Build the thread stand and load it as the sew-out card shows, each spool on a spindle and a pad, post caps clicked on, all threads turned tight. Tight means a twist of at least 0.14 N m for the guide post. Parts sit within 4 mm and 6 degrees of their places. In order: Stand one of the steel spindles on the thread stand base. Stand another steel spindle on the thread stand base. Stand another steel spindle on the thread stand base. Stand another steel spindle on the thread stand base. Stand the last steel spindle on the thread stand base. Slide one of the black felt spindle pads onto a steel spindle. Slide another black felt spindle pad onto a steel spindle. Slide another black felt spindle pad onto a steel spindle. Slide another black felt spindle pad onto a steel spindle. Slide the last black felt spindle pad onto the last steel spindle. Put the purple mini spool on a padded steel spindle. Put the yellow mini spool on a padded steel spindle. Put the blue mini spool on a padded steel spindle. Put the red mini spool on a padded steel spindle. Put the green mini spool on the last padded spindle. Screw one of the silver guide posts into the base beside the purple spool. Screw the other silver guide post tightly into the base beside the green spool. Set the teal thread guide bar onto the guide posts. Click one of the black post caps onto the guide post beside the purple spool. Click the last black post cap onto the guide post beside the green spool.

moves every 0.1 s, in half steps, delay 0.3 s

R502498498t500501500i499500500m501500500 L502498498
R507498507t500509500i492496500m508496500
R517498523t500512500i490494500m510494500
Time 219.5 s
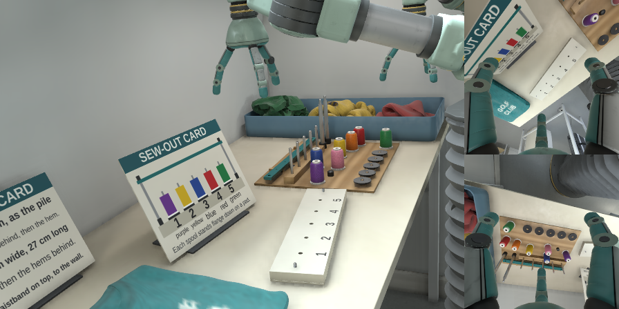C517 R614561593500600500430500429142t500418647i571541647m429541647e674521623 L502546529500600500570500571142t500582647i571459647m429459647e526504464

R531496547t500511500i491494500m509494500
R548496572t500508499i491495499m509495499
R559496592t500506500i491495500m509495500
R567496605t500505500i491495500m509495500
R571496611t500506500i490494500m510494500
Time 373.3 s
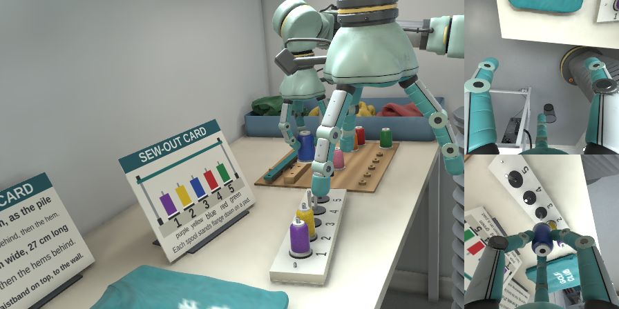C517 R527573502500600499509499400031t500478647i521512646m478513646e556523566 L531546383500600500487500599142t500582647i571459647m429459647e596505362

R504538503
R503562505
R503572507
R503568505
R504556503
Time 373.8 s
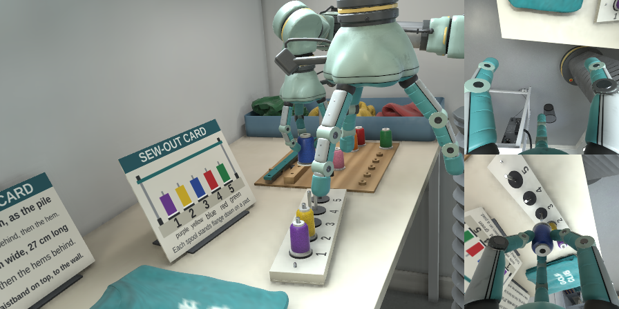C517 R527575502500600500509499400031t500478647i521512646m478513646e556525566 L531546383500600500487500599142t500582647i571459647m429459647e596505362

R502538500
R504526501
R502522500
R502526502
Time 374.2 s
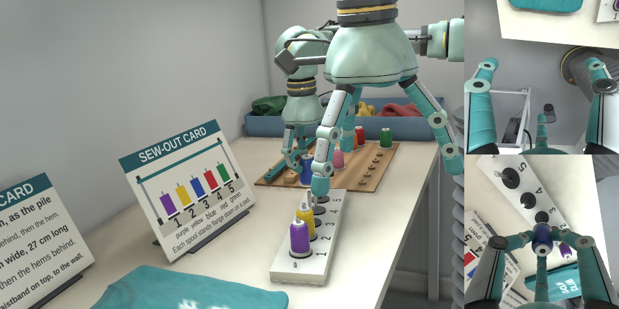C517 R527587503500600499509499400031t500478647i521512646m478513646e556532567 L531546383500600500487500599142t500582647i571459647m429459647e596505362

R502540502
R502552502
R502562500
R504564501
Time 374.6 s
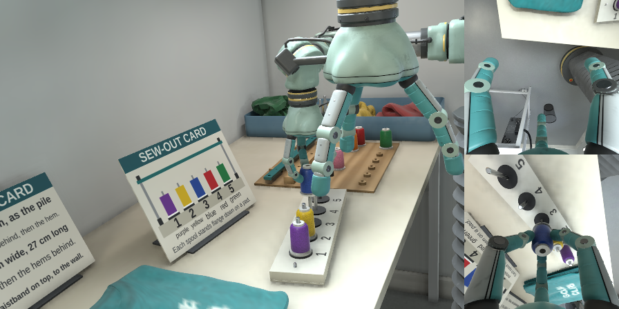C517 R527592503500600499509499400031t500478647i521512646m478513646e556536567 L531546383500600500487500599142t500582647i571459647m429459647e596505362

R504554501
R504540503
R502524500
R502514502
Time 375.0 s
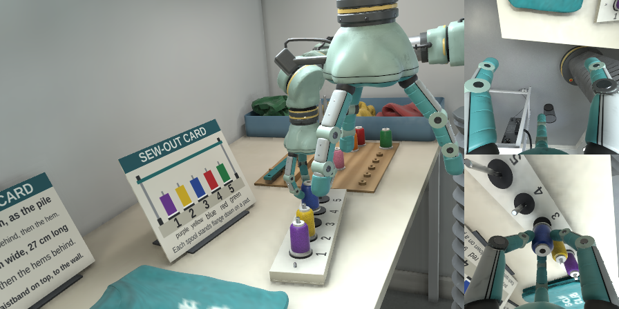C517 R527602503500600500509500400031t500478647i521512646m478513646e556542567 L531546383500600500487500599142t500582647i571459647m429459647e596505362

hold
hold
hold
R502496500t500506498i491496497m508496497
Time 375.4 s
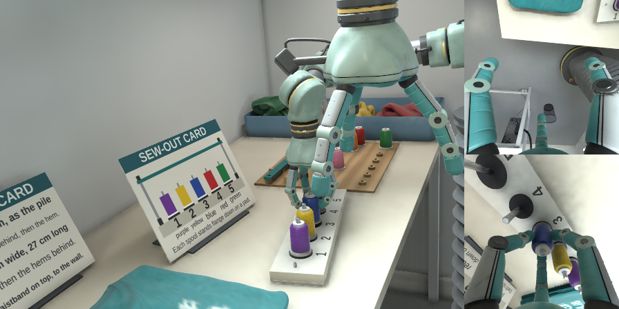C517 R527608503500600499509499400031t500478647i521512646m478513646e557546567 L531546383500600500487500599142t500582647i571459647m429459647e596505362

R502490500t500502499i497499499m503499499
R502476500t500499500i501500500m499500500
R502456502t500498500i502501500m498501500
R506430511t500497500i503501500m497501500
R512412526500502500500t500496500i503502500m497502500
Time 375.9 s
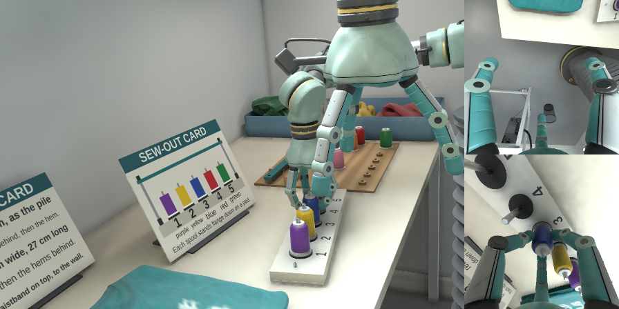C517 R527608503500600499509499400032t500478647i521513647m478513646e557546567 L531546383500600500487500599142t500582647i571459647m429459647e596505362

R527424561500504500500t500493500i504502500m496502500
R541452595500506500500m498501500
R553482619500508500500
R556498628500510500500
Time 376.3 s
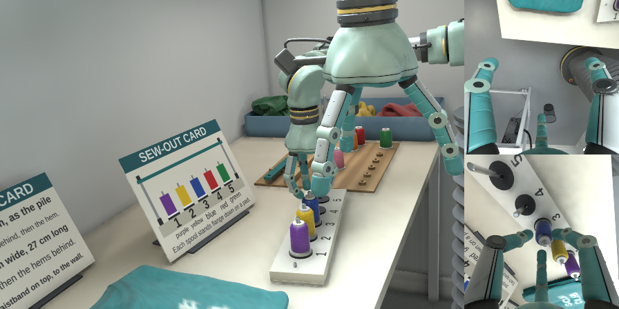C517 R528599504500600499509499400038t500475647i524514647m475515646e557540569 L531546383500600500487500599142t500582647i571459647m429459647e596505362

R556504629500510498500
R556506629500512498500
R554506627500512498500
R554506627500512500500
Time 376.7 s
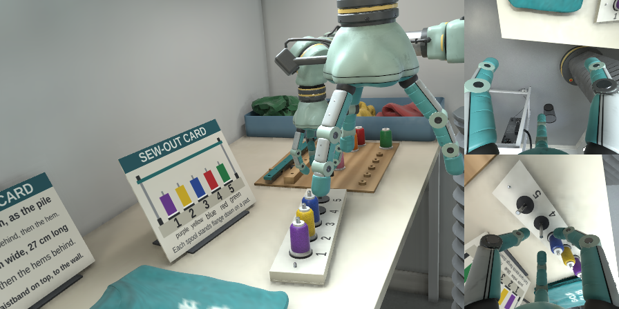C517 R535593522499600499505499400046t500469647i527515647m473516647e566537586 L531546383500600500487500599142t500582647i571459647m429459647e596505362

R554504627502512500500
R556504628502512500500
R556504628502512498500
R556506626500512498500
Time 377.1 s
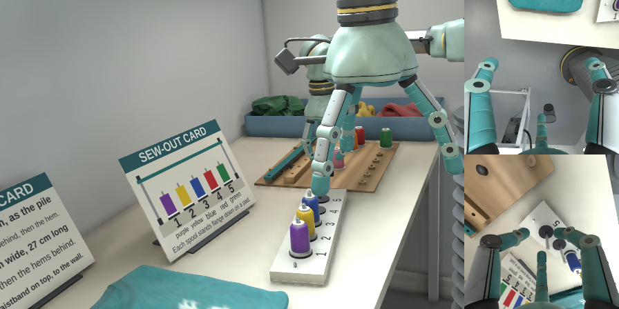C517 R544594544500600499498499400046t500469647i527515647m473516647e583537604 L531546383500600500487500599142t500582647i571459647m429459647e596505362

R556506626500512500500
R556506626500512500500
R556504628502512500500
R556504628502512500500
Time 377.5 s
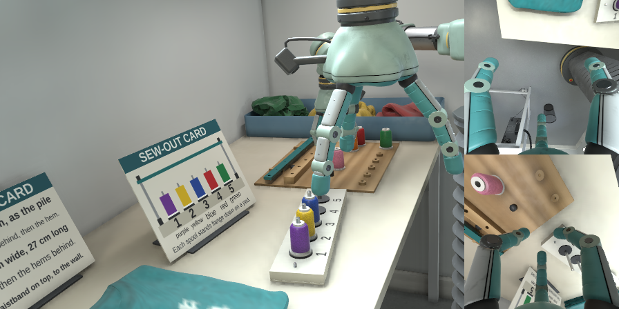C517 R553596566500600500491500400046t500469647i527515647m473516647e603537616 L531546384500600500487500599142t500582647i571459647m429459647e596505362

R556504628502512500500
R554504625500514500500
R556506626500512500500
R554504625502512500500e578494503
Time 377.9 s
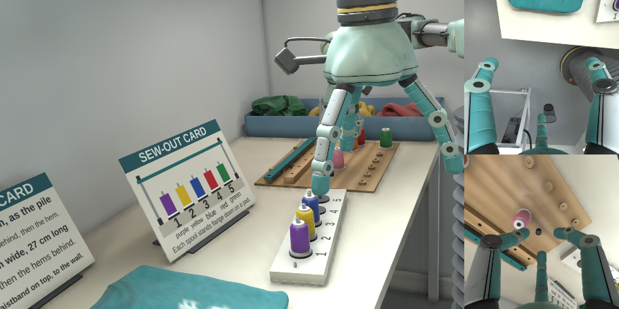C517 R562597588500600499484499401046t500469647i527515647m473516647e624536623 L531546384500600500487500599142t500582647i571459647m429459647e596505362

R556504626502512500500e569496500
R554504625502512500500e557498498
R556504628500510500500e547496497
R556506626502510500500
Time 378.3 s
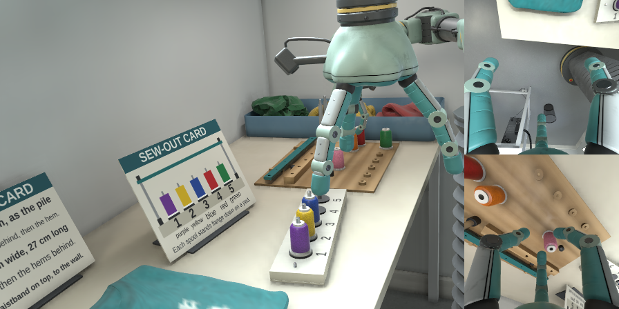C517 R571598610500600499476499403046t500469647i527515647m473516647e641533624 L531546384500600500487500599142t500582647i571459647m429459647e596505362

R553506619502508500500
R549506608502508500500
R538510582
R526514554502504498500
